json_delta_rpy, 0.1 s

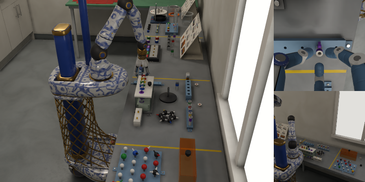R 309 193 65, -1 -2 -100, -87 49 0, 26, tips 0 -21 147, 18 10 146, -18 10 147. Base. Camera 520 -1665 1173, -11 83 -55, 99 12 -1

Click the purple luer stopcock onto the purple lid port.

{"arm": {"position": {"x": 0.3, "y": 0.0, "z": -5.4}, "grip": 0.19}}
